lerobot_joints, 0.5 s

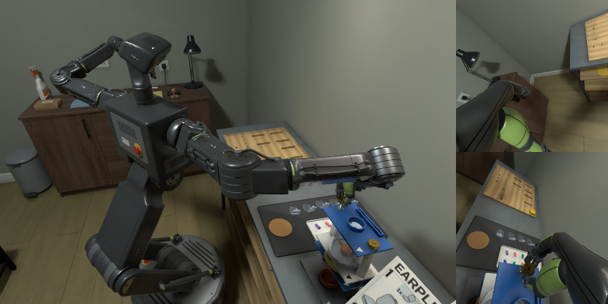R joints 61 118 -64 69 139 -87 -78, 195 -661 297, 0 1 -100, 84 54 1, 17, tips 15 30 124, 24 62 126, 7 61 125, -10 43 56, -22 42 51. L joints 62 115 -35 112 109 -75 7, 312 482 386, 0 0 -100, -100 0 0, 96, tips 15 12 123, 21 -106 124, 4 -106 125, -13 -107 122, -28 -104 102. Torso joints 395. Base. Camera -415 -793 815, 61 57 -55, 67 -74 -3
{"right_j1.pos": 60.5, "right_j2.pos": 118.1, "right_j3.pos": -64.2, "right_j4.pos": 68.6, "right_j5.pos": 139.4, "right_j6.pos": -86.9, "right_j7.pos": -78.5, "right_grip.pos": 18, "right_thumb_x.pos": 15.2, "right_thumb_y.pos": 29.5, "right_thumb_z.pos": 124.1, "right_index_x.pos": 24.0, "right_index_y.pos": 62.3, "right_index_z.pos": 125.7, "right_middle_x.pos": 6.8, "right_middle_y.pos": 61.3, "right_middle_z.pos": 125.1, "right_ring_x.pos": -10.5, "right_ring_y.pos": 42.9, "right_ring_z.pos": 56.0, "right_little_x.pos": -22.3, "right_little_y.pos": 42.3, "right_little_z.pos": 50.7, "left_j1.pos": 61.9, "left_j2.pos": 115.0, "left_j3.pos": -35.2, "left_j4.pos": 111.8, "left_j5.pos": 108.6, "left_j6.pos": -74.8, "left_j7.pos": 6.6, "left_grip.pos": 100, "left_thumb_x.pos": 15.0, "left_thumb_y.pos": 12.0, "left_thumb_z.pos": 123.1, "left_index_x.pos": 21.1, "left_index_y.pos": -105.7, "left_index_z.pos": 124.2, "left_middle_x.pos": 4.0, "left_middle_y.pos": -106.2, "left_middle_z.pos": 125.3, "left_ring_x.pos": -12.5, "left_ring_y.pos": -106.9, "left_ring_z.pos": 121.5, "left_little_x.pos": -28.1, "left_little_y.pos": -104.4, "left_little_z.pos": 102.2, "t1.pos": 395.0, "forward.pos": 0.0, "left.pos": 0.0, "turn_left.pos": 0.0}

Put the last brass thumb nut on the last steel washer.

{"right_j1.pos": 60.5, "right_j2.pos": 118.2, "right_j3.pos": -64.1, "right_j4.pos": 69.0, "right_j5.pos": 139.3, "right_j6.pos": -86.6, "right_j7.pos": -78.2, "right_grip.pos": 3, "right_thumb_x.pos": 17.0, "right_thumb_y.pos": 43.7, "right_thumb_z.pos": 120.0, "right_index_x.pos": 22.7, "right_index_y.pos": 54.1, "right_index_z.pos": 123.2, "right_middle_x.pos": 5.9, "right_middle_y.pos": 55.4, "right_middle_z.pos": 123.0, "right_ring_x.pos": -10.2, "right_ring_y.pos": 42.8, "right_ring_z.pos": 55.8, "right_little_x.pos": -21.8, "right_little_y.pos": 41.9, "right_little_z.pos": 51.0, "left_j1.pos": 61.9, "left_j2.pos": 115.0, "left_j3.pos": -35.2, "left_j4.pos": 111.8, "left_j5.pos": 108.6, "left_j6.pos": -74.7, "left_j7.pos": 6.6, "left_grip.pos": 100, "left_thumb_x.pos": 15.0, "left_thumb_y.pos": 12.0, "left_thumb_z.pos": 123.1, "left_index_x.pos": 21.1, "left_index_y.pos": -105.6, "left_index_z.pos": 124.2, "left_middle_x.pos": 4.0, "left_middle_y.pos": -106.2, "left_middle_z.pos": 125.3, "left_ring_x.pos": -12.6, "left_ring_y.pos": -106.9, "left_ring_z.pos": 121.5, "left_little_x.pos": -28.2, "left_little_y.pos": -104.3, "left_little_z.pos": 102.2, "t1.pos": 395.0, "forward.pos": 0.0, "left.pos": 0.0, "turn_left.pos": 0.0}
